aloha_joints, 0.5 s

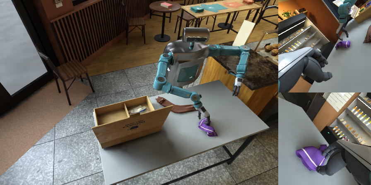R joints 100 38 -98 92 57 -49 48, 645 -139 64, 7 3 -100, 94 34 8, 38, tips 15 20 125, 21 74 125, 4 73 125. L joints 105 72 -94 122 70 -32 22, 544 209 152, 27 -21 -94, -73 58 -34, 30, tips 15 -25 124, 21 -69 126, 4 -69 125. Torso joints 197. Base. Camera 1232 -857 1162, -68 22 -70, 32 95 -2
[1.825, 1.254, -1.647, 2.127, 1.221, -0.556, 0.390, 0.31, 0.015, -0.025, 0.124, 0.021, -0.069, 0.126, 0.004, -0.069, 0.125, 1.751, 0.661, -1.705, 1.613, 1.001, -0.851, 0.843, 0.40, 0.015, 0.020, 0.125, 0.021, 0.074, 0.125, 0.004, 0.073, 0.125, 0.197, 0.000, 0.000, 0.000]

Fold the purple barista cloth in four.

[1.823, 1.253, -1.648, 2.126, 1.219, -0.554, 0.391, 0.31, 0.015, -0.024, 0.124, 0.021, -0.069, 0.126, 0.004, -0.070, 0.125, 1.701, 0.611, -1.726, 1.571, 0.860, -0.983, 1.136, 0.40, 0.015, 0.020, 0.125, 0.022, 0.074, 0.125, 0.004, 0.073, 0.125, 0.198, 0.000, 0.000, 0.000]
